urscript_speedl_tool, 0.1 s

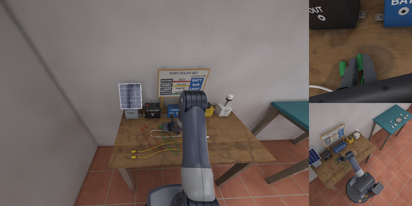R 95 726 602, -28 66 70, 93 0 37, 13. Base. Camera 754, 0 62 78, 100 0 0

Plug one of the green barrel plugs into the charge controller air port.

speedl(in_tool([0.098, 0.129, -0.133, -0.18, 0.01, 0.15]), a=5)
rq_move(254)
set_base([0.000, 0.000, 0.00])
